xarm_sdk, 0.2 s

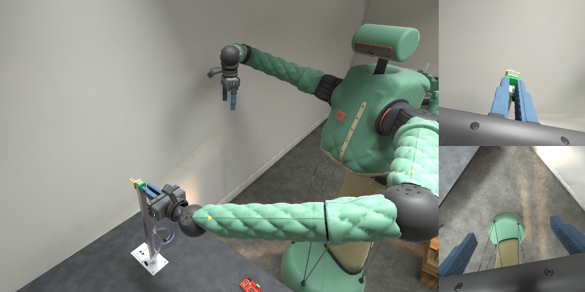R 646 -224 1321, 0 0 -100, 0 -100 0, 110. L 1044 162 1206, 56 -83 0, -83 -56 0, 10. Camera 1009 829 1737, -25 -83 -50, -96 28 1
right.set_servo_cartesian([646.4, -223.7, 1321.2, 180.0, 0.2, -0.1])
right.set_gripper_position(850)
left.set_servo_cartesian([1044.1, 162.1, 1206.1, 141.5, -89.7, -17.7])
left.set_gripper_position(77)

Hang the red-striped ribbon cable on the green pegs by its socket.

right.set_servo_cartesian([646.8, -223.7, 1320.8, 180.0, 0.1, -0.1])
right.set_gripper_position(742)
left.set_servo_cartesian([1044.0, 162.4, 1205.8, 141.6, -89.7, -17.7])
left.set_gripper_position(185)
